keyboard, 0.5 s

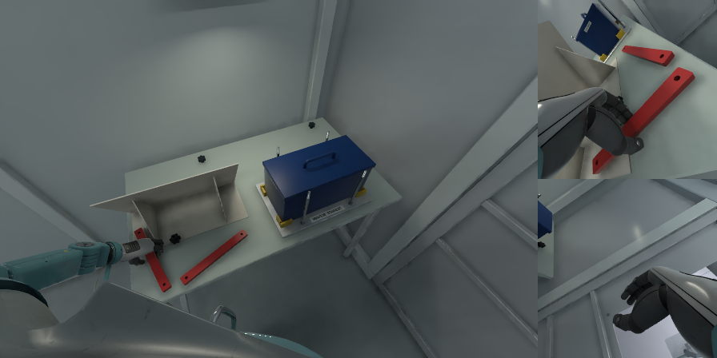R 547 408 172, 43 84 32, 29 -46 84, 30, tips 15 24 124, 21 69 125, 4 69 125. L -403 773 304, -11 99 13, -78 0 -63, 40, tips 15 -19 125, 21 -74 125, 5 -74 126. Base. Head 18 50. Camera 1512, 0 77 64, 100 0 0

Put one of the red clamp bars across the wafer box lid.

L> d1 s1 x13 thumb 0 -8 0 index 0 6 0 middle -1 8 0
